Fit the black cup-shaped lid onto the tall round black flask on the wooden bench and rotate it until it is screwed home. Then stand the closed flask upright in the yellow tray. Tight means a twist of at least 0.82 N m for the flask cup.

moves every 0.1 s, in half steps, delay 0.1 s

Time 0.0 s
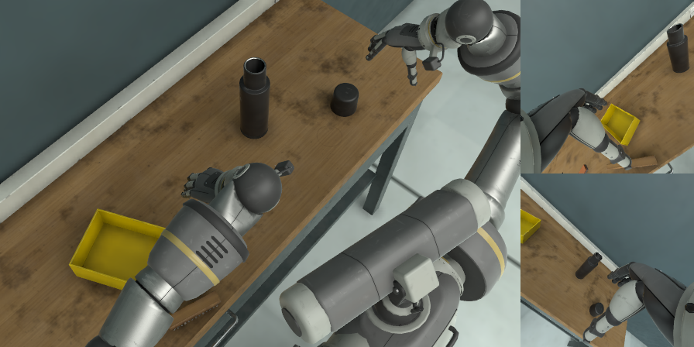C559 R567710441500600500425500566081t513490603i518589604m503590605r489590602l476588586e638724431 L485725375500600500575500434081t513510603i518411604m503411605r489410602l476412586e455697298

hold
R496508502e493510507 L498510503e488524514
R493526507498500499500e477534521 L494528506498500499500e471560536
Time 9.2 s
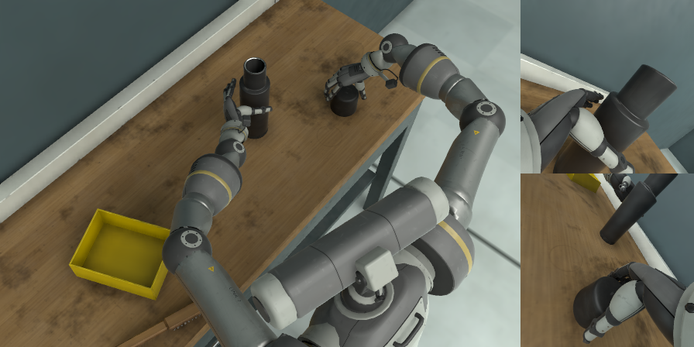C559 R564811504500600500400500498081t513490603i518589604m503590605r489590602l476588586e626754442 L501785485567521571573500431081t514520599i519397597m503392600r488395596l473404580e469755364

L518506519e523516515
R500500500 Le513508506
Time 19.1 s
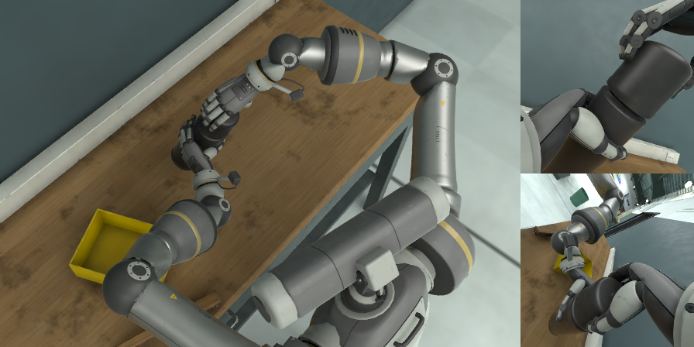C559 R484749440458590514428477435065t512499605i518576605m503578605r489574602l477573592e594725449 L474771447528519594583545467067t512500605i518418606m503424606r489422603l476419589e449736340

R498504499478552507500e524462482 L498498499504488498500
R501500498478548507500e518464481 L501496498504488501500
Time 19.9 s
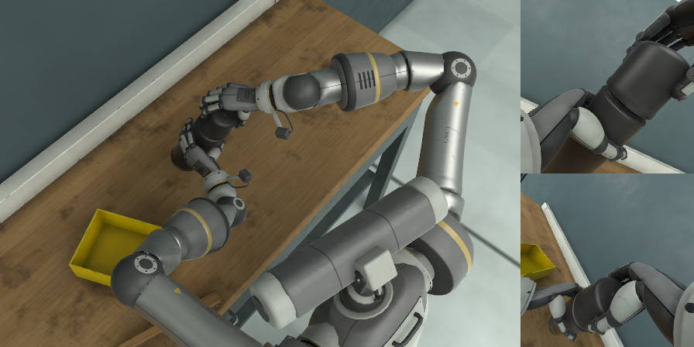C559 R483749439457589514411456513065t512499605i518577605m503578605r489574602l477573592e599722447 L473771447511511599589544485067t511500605i518418606m503424606r489422603l476419589e451741345

R495504504461586512500 L499500502508480496500t503465499i500512502r500506500l500503501
R497500501458590513500 L500496500509480497500
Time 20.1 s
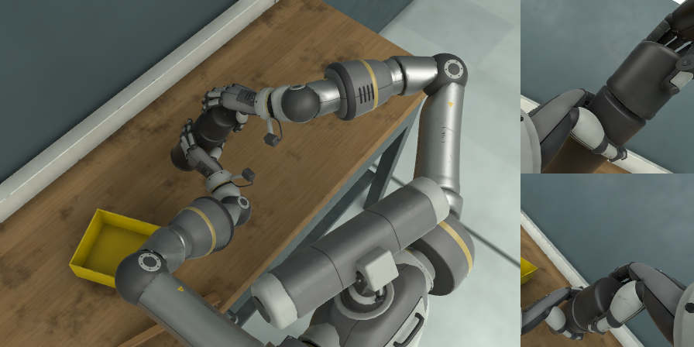C559 R483749440457589515422455543065t512499605i518577605m503578605r489574602l477573592e595724448 L473771447506508600590543491067t511500605i518418606m503424606r489422603l476419589e452742347

R499498502458594513500e414460489 L503494499509480497500
R498502503458594513500 L502498501508480496500
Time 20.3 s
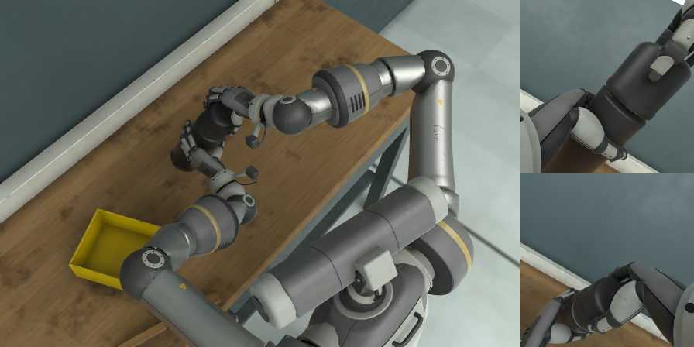C559 R482749440457589515443461573065t512499605i518577605m503578605r489574602l477573592e588722448 L473771447498504600591542500067t511501605i518418606m503424606r489422603l476420590e453745349

R499504502461588512500e418470482 L502498501508480496500
R501502503465580510500 L502498501507482497500
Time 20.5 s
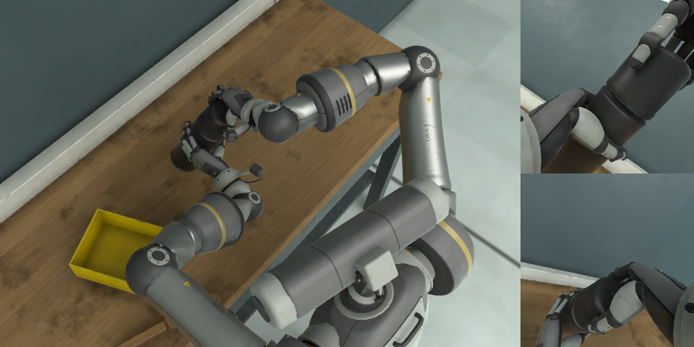C559 R482748440458589516475472593065t512499605i518577605m503578605r489574602l477573592e578717446 L472771447490501600591541508067t511501605i518418606m503424606r489422603l476420590e455747351

R502500501471564507500e447474479 L503496502506486499500t504464498l500503501
R500502500479548506500 L502498501504490498500
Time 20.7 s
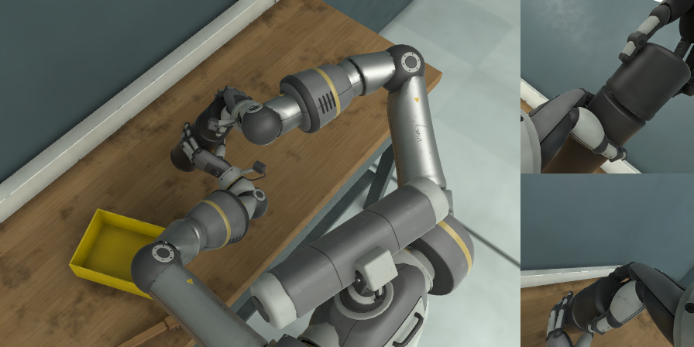C559 R482748441458590516505485599065t512499605i518577605m503578605r489574602l477573592e571715445 L472771447484498599591539516067t511501605i518418606m503424606r489422603l476420590e457749353

R500502500488528504500
hold
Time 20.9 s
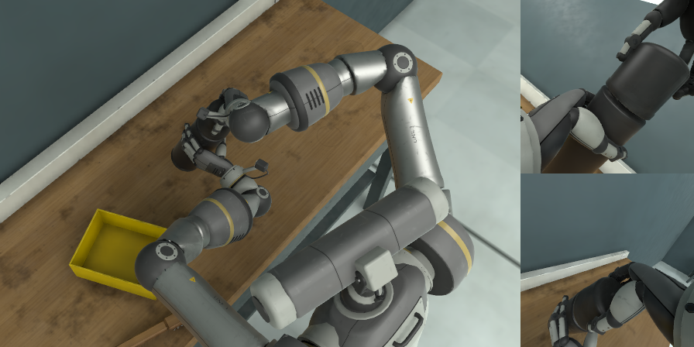C559 R482749441459590517524493597065t512499605i518577605m503578605r489574602l477573592e567713443 L472771447480497598590538520067t512500605i517418606m503424606r489422603l476421590e458750355

L503496499500498500500
Rt505534497i497478498m501487499r501493499
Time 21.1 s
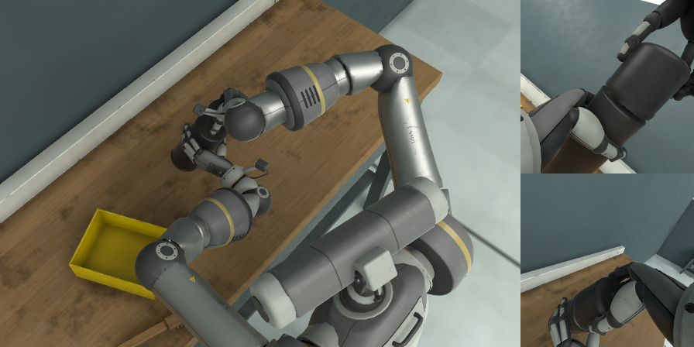C559 R482749441459590516527495596065t511499605i519576605m504578605r490574602l477573592e566713442 L472771447480497598590538520067t512500605i518418606m503424606r489422603l476421590e458750355

hold
R501502498498502499500
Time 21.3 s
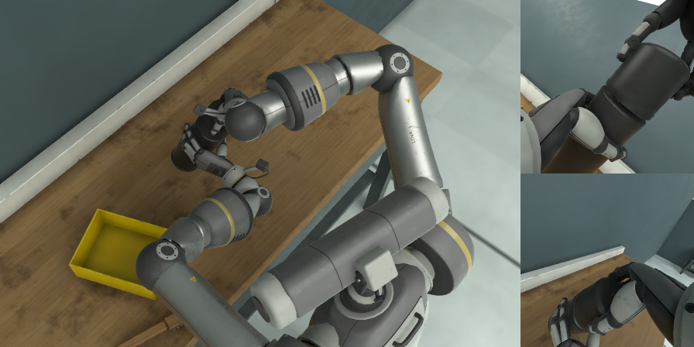C559 R482748441459590517527495596065t510499605i519576605m504578605r490574602l477573592e566713442 L472771447479497598590539520067t512500605i517418606m503424606r489422603l476421590e458750355

R501502498494510501500 L500498500501496498500
R500502500489520502500 L500498500503494499500
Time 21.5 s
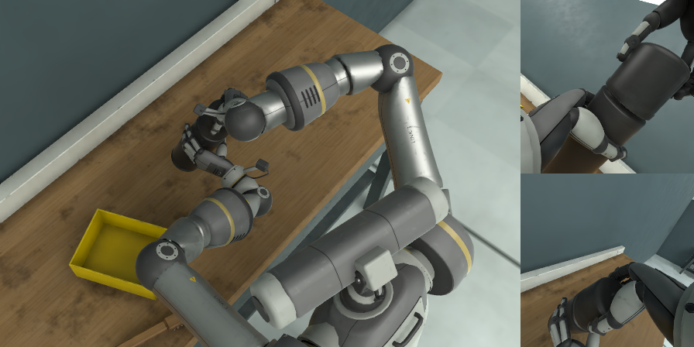C559 R482748441459590517528495596065t511499604i518576605m504578605r490574602l477573592e566713442 L472771447479497598590538520067t512500605i518418606m503424606r489422603l476421590e458750355

R500502500483534503500t507534498m499487499e477496492 L499498502504490498500
R502500501478546507500 L499496502504488498500m500512499r501507501
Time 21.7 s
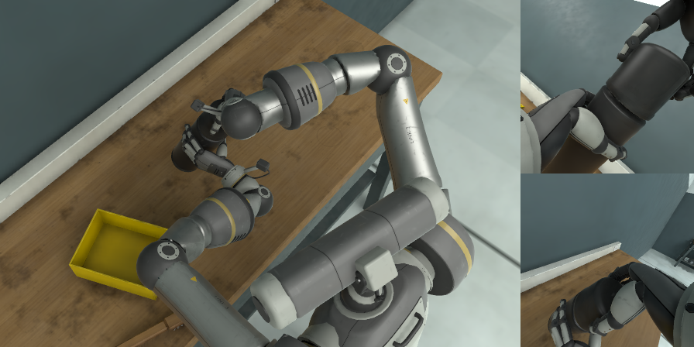C559 R482749441460590516537500593065t509499604i518576605m505578605r490575602l477573592e565713442 L472771447478496597590538522067t512500605i518418606m503424606r489422603l476421590e459751355

R503500499481544507500t511534498r500492500 L500496500504488498500
R503502499482534505500e481492490 L499498502504488498500
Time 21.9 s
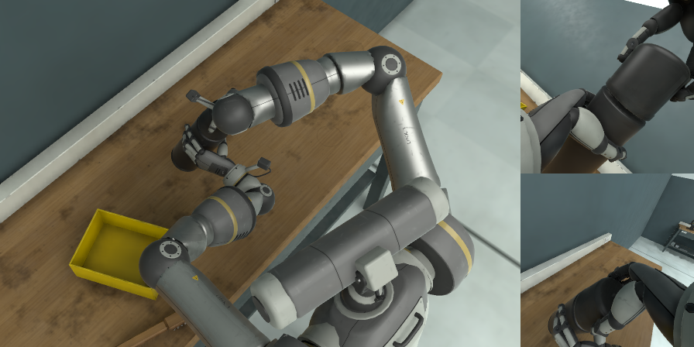C559 R482748442459590517551507586065t506499604i519576605m505578605r491575602l477573592e562712441 L473771446475494597589537525066t511500605i518418606m503424607r489422603l476421590e460751356

R501502498488522504500t517535498r499492500 Lt505464498r500505500
Rt519535498 Lt506464498m500511498r500504500
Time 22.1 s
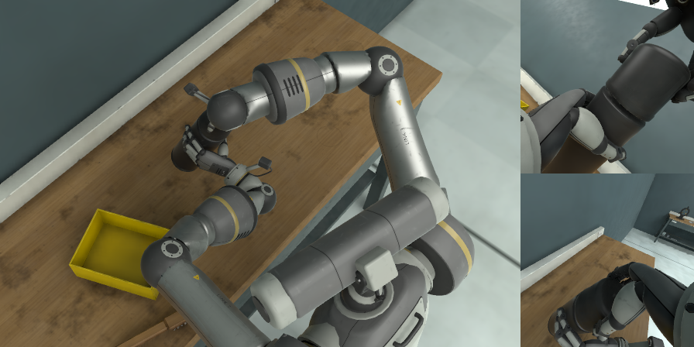C559 R482749442460590517558511580065t504500604i520576605m505579605r491576602l477573592e560712440 L472771447474494596589537527066t510500604i518418606m503425607r489422604l476420590e460752357

R502500497t521535498m498486499
Rt522535498
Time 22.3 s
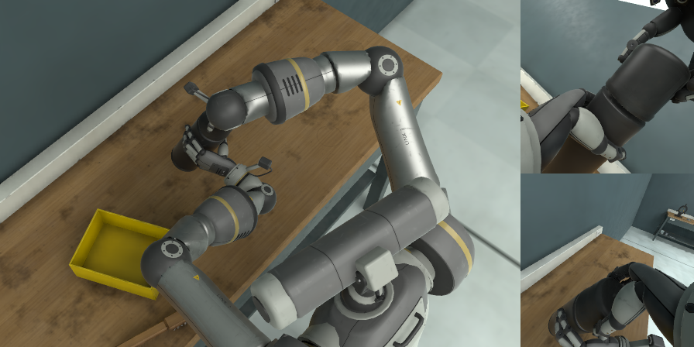C559 R482749442459590517559512580065t504500604i520576605m505579605r490576602l477573592e560711440 L473771446474494596589537526066t510500604i518418606m503425607r489422604l476420590e460752357

Rt517521501i497490500m499497500r500503500l501500500 Lt507464498
Rt513484497i500507500m501513499r500510499l501510496
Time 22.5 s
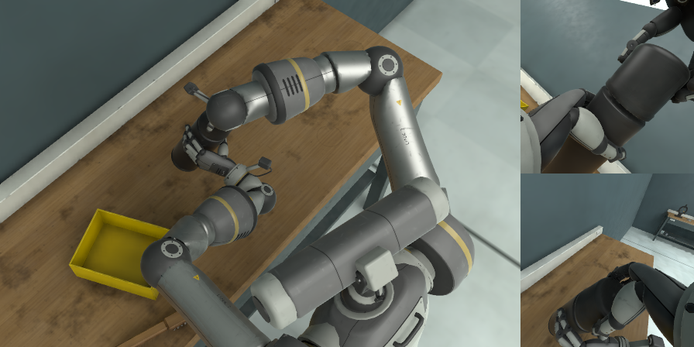C559 R482749442460590517559511580065t506500604i520576605m505579605r490576602l477573592e560711440 L472771447474494596589537526066t510500604i518418606m503425607r489422604l476420590e460752357

Rt513481496i501514497m501515498r500514498l499512495
Rt511479494i500515496m500515497r499514497l498512495
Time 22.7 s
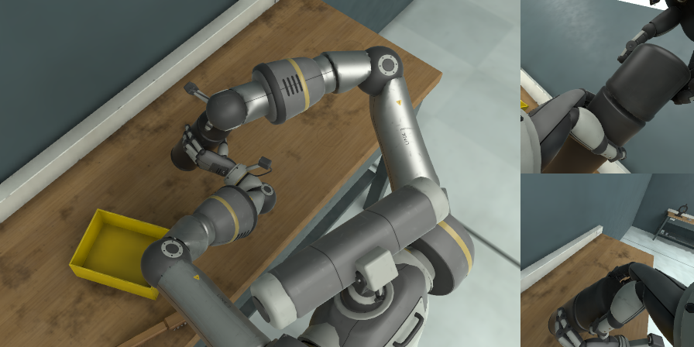C559 R482749441459590517560512579075t514495604i521579605m506585605r490582602l478578590e560711440 L472771447473493596589537527066t512500605i518418606m503424607r489422603l476421590e460752357

Rt502483492i501514496m500515496r499514496l497511494
Rt496494497i500512495m498510498r499510497l497510494 L501500498501496498500
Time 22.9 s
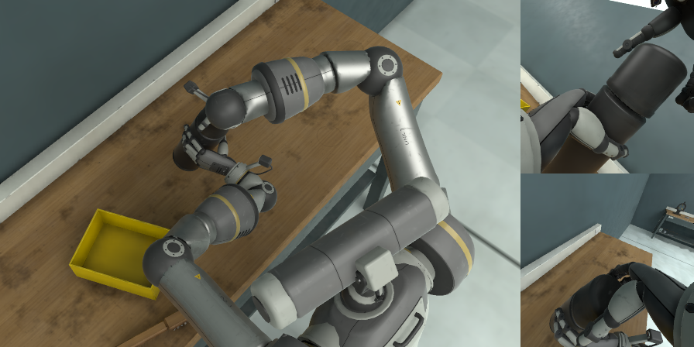C559 R482749441460590516561513578081t519481600i521590602m506595603r490591600l476586587e560711440 L472771447471493596589536529066t514499605i518417606m502424607r489422603l476421590e461752357

R500498500498502499500t494501500i499509496r499507498l497508494 Lt501465498i500512502m501512498r501505500l500501501
Rt495504502i499508496m498505499r499505499
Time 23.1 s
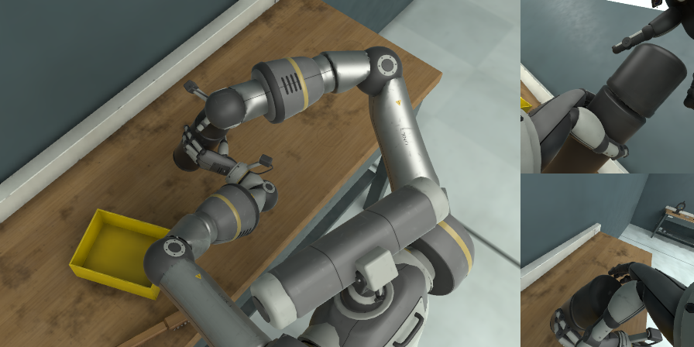C559 R482749441460590516561513578081t517476598i521598600m505603602r489598598l474592583e560711440 L472771447470493595588536530066t515499605i518417606m502424607r489422603l476421590e461753358

Ri499504498m499505499r499504499
Rt499502501i499503498m499504499r499504499l500501500 Lt500465498l501501501
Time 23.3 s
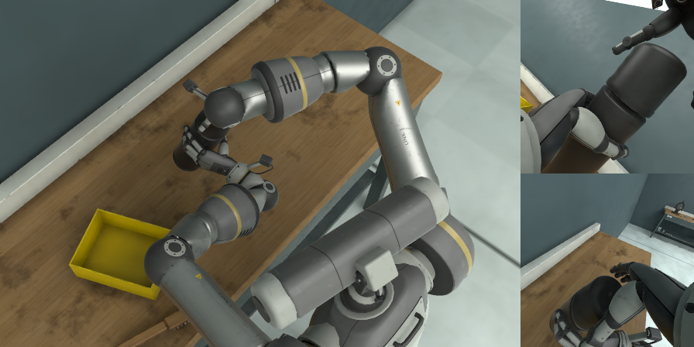C559 R482749441460590516562514578081t514479599i521603597m504605601r488601597l473595580e559711440 L472771447470493595588535531066t514499605i517417606m502424607r489422603l476420590e461753358

Ri499501499l500499501
Rr500502499l500500501 Lt499465498l501502501
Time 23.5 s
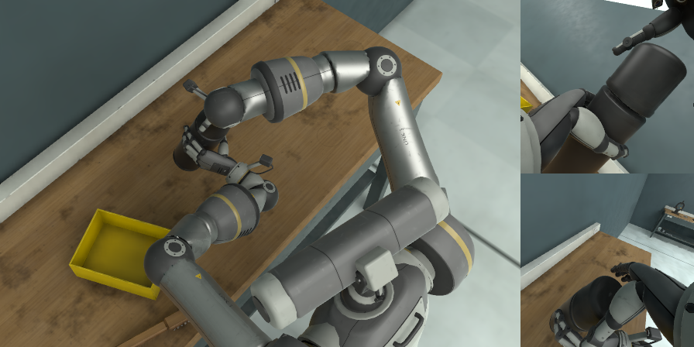C559 R482749441460590516562514578081t513480599i520604597m504608601r488604596l473596580e559711440 L472771447470493595588535531066t514499605i517417606m502424607r489422603l476420590e461753358

hold
hold
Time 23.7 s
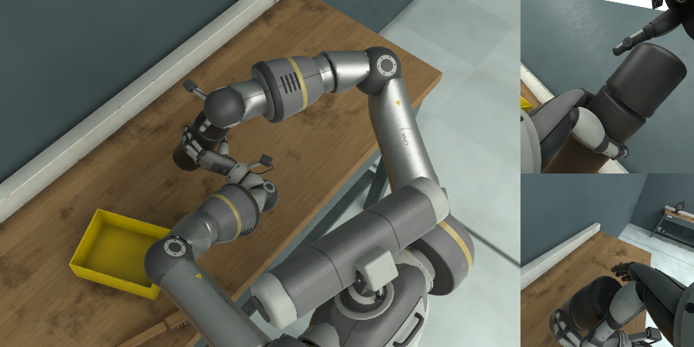C559 R482749441460590516562514578081t513481600i520604596m503608601r488605596l473595581e559711440 L472771447470493595588535531066t514500605i517417606m503424607r489422603l476420590e461753358

R504492498 Lt498465498
R508484496
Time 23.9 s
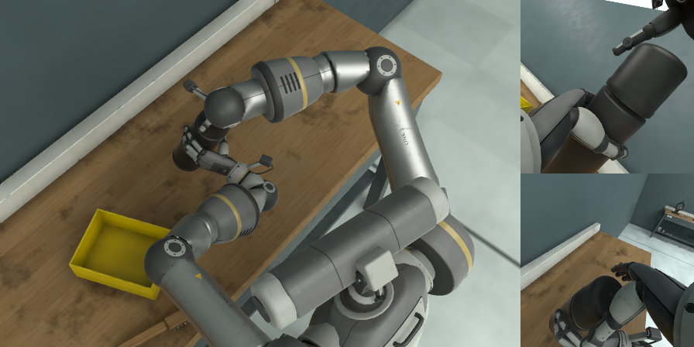C559 R482749441460590516562514578081t513481600i520604596m503608601r488605596l473595580e559711440 L472771447470493595588535531066t513500605i517417606m502424607r489422603l476420590e461753358

R513468494
R520454494
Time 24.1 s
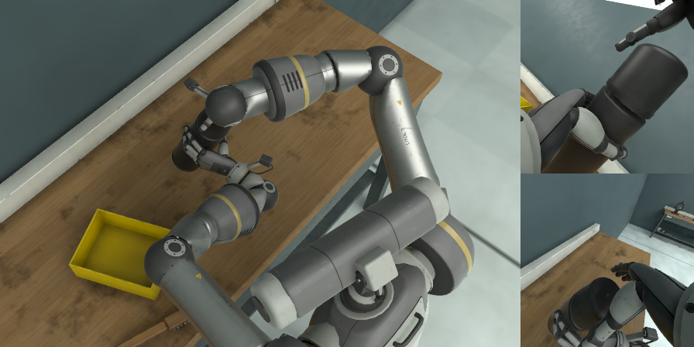C559 R483746441460590516562513578081t513481600i520604596m503608601r488605596l473595580e560711440 L472771447470493595588535531066t512500605i517417606m502424607r489422603l476419590e461753358

R533450500 L498494496498502499500
R544452510e544478498 L494488491498504499500
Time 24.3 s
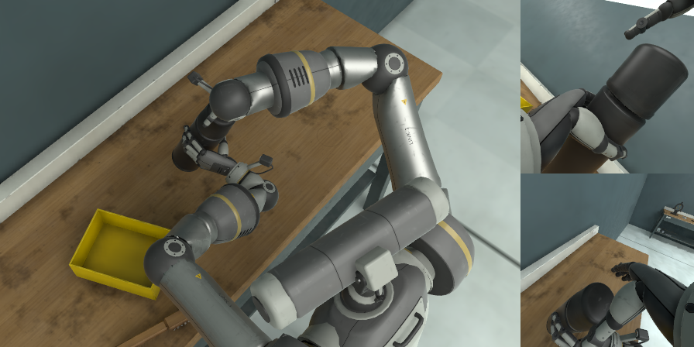C559 R486741441460590516562514578081t513481600i520604596m503608601r488605596l473595580e562709439 L472771447470493595588535530066t512500605i517417606m502424607r489422603l476419590e461753358

R557456523e557486504 L487478484497506498500
R567460532e566500512 L482470476496508495500
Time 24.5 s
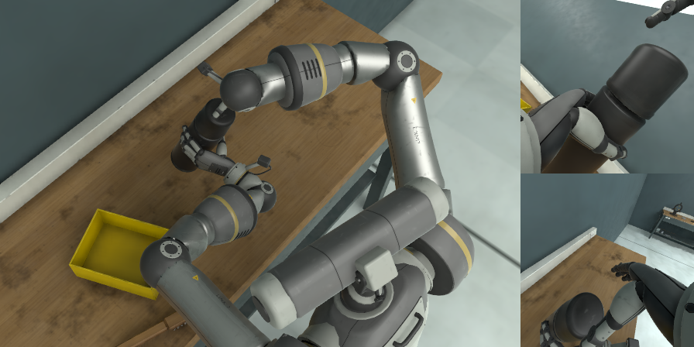C559 R491736442460590516562514578081t513481600i520604596m503608601r488605596l473595580e567707439 L471769445472494596589535528066t512500605i517417606m502424607r489422603l476419590e460752356

R573464539e572506511 L473466468496510492500e484478477
R574466540e571508509 L466466461494514491500e450460441
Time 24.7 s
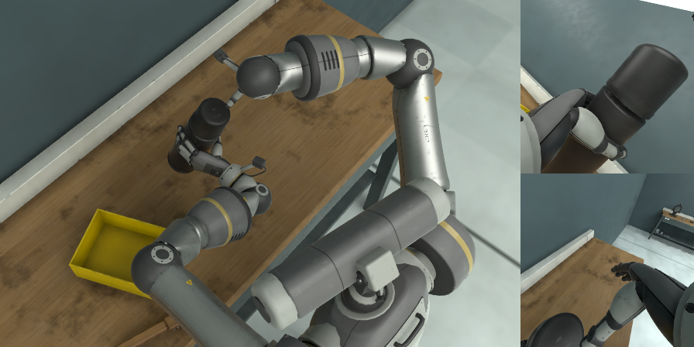C559 R499731446460590516562514578081t513481600i520604596m503608601r488605596l473595580e574707440 L469766443475496597591533525066t512500605i517417606m502424607r489422603l476419590e457748353

R572468540e569510505 L454474450491516492500e448446427
R567468537e565504500 L448482441492516490500e458428422
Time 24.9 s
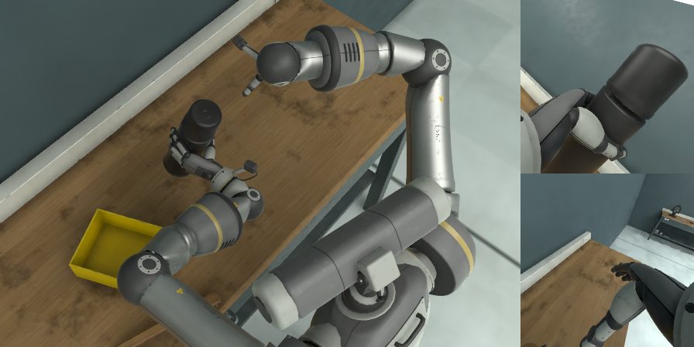C559 R507728451460590515562514578081t513481600i520604596m503608601r488605596l473595580e582708441 L465763438480500598593531519066t512500605i517417606m502424607r489422603l476419590e452744346

R557472526e551500495 L448488434492518490500e466428413
R538482515e534500496 L444496429491518489500e463450396
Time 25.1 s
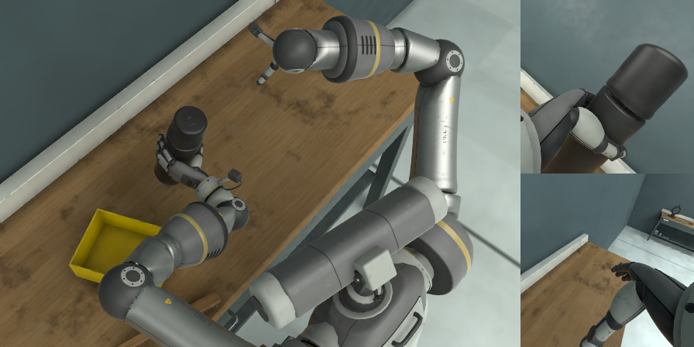C559 R514725455460590515562514578081t513481600i520604596m503608601r488605596l473595580e589708442 L459761431487503599595527512066t512500605i517417606m502424607r489422603l476419590e447737338

R515492510 L435504428489516488500e462474384
L435504428491518489500e468486378
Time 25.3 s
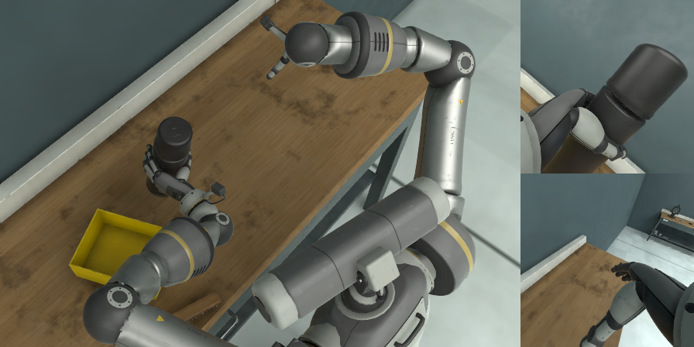C559 R518723456460590515561514578081t513481600i520604596m503608601r488605596l473595580e593708441 L453762423493507600597523505066t512500605i517417606m502424607r489422603l476419590e443731327

L439500429491518489500
R502496497502500501500 L440500427491518489500
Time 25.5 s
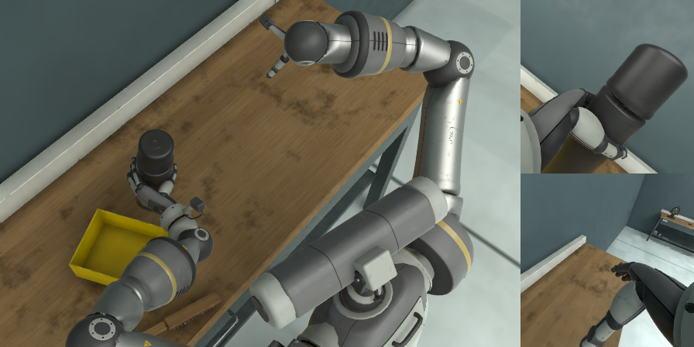C559 R518723457460591515562514578081t513481600i520604596m503608601r488605596l473595580e594708441 L446763415501510599598519497066t512500605i517417606m502424607r489422603l476419590e440729313

R501498498 L440500427491518489500
L439502429491518489500
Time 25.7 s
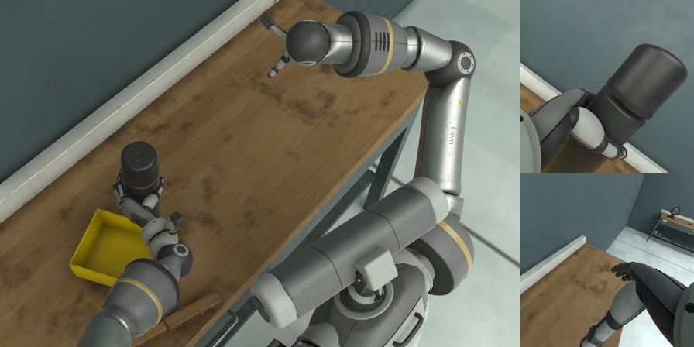C559 R518723457460590516561513578081t513481600i520604596m503608601r488605596l473595580e594708441 L440763407508514599598514490066t512500605i517417606m502424607r489422603l476419590e438729299

L444502436492516490500
L451502444494514491500
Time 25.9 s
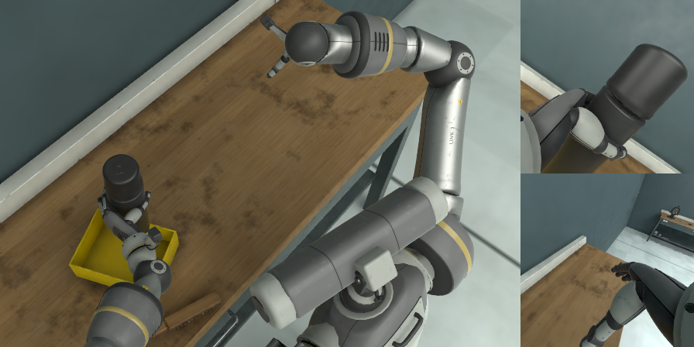C559 R518723457460590516562513578081t513481600i520604596m503608601r488605596l473595580e594708441 L434763400515516597598510483066t512500605i517417606m502424607r489422603l476419590e439730285

L465500458494510494500
L477500473496506495500
